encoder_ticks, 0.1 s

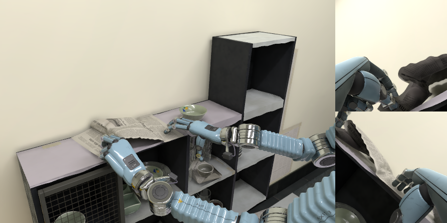R joints 29 13 -36 101 -27 -58 51, 613 7 566, 42 3 -91, 90 7 42, 108, tips 17 10 120, 25 172 117, 7 172 117, -11 171 113, -28 167 91. L joints 28 8 21 72 -69 21 79, 721 262 626, 81 -16 -56, -57 -1 -82, 0, tips 15 -81 125, 22 -92 127, 6 -89 127, -9 -65 58, -22 -63 51. Torso joints 427. Camera 122 753 1091, 56 -73 -40, -79 -61 1
2373,2193,1636,3194,1746,1390,2630,108,17,10,120,25,172,117,7,172,117,-11,171,113,-28,167,91,2370,2142,2291,2864,1259,2291,2949,0,15,-81,125,22,-92,127,6,-89,127,-9,-65,58,-22,-63,51,427

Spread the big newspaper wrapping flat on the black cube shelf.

2374,2193,1636,3192,1751,1387,2628,108,17,9,118,25,171,118,6,171,118,-11,171,113,-28,167,91,2392,2137,2336,2824,1288,2324,2895,0,18,-104,115,21,-78,123,5,-78,122,-10,-64,58,-21,-62,51,427
